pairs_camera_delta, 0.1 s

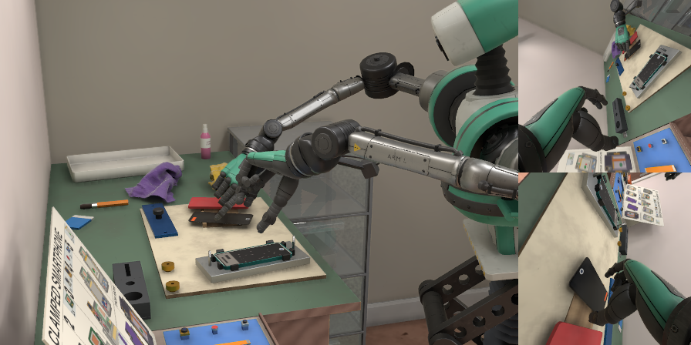R -88 88 1606, -57 75 32, -15 29 -95, 53, tips 15 0 124, 16 93 125, 6 44 75, -10 40 66, -21 39 60. L -8 65 1115, -50 82 28, 37 49 -79, 66, tips 15 -6 124, 24 -87 125, 7 -87 125, -10 -40 66, -22 -39 59. Base. Camera 599, 0 -96 -29

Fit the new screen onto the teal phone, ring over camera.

R: position x=-1 y=+13 z=+3 rotation rx=+0.4 ry=+0.0 rz=+0.0 thumb thumb_x=+0 thumb_y=+0 thumb_z=+0 index index_x=+0 index_y=+0 index_z=+0 middle middle_x=+0 middle_y=+0 middle_z=+1 ring ring_x=+0 ring_y=+0 ring_z=+1 little little_x=+0 little_y=-1 little_z=+0 | L: position x=+0 y=+0 z=+0 grip=+1 thumb thumb_x=+0 thumb_y=+0 thumb_z=+0 index index_x=+0 index_y=+0 index_z=+0 middle middle_x=+0 middle_y=+0 middle_z=+0 ring ring_x=+0 ring_y=+1 ring_z=+0 little little_x=+0 little_y=+0 little_z=+0 | base forward=+0 left=+0 turn_left=+0.0
